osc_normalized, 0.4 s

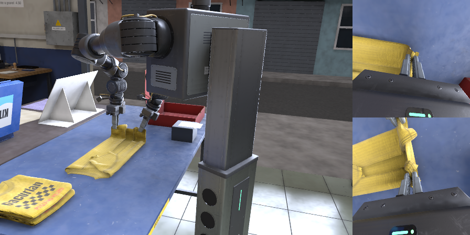R 420 -50 868, 34 24 -91, 45 -89 -7, 8. L 544 16 866, 9 0 -100, 45 -89 4, 8. Base. Camera -610 822 1331, 65 -71 -28, -73 -68 4

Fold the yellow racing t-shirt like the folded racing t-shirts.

[-0.105, 0.201, 0.190, 0.071, 0.110, 0.000, 0.87, -0.116, 0.219, 0.202, -0.063, -0.006, -0.002, 0.87, 0.000, 0.000, 0.000]
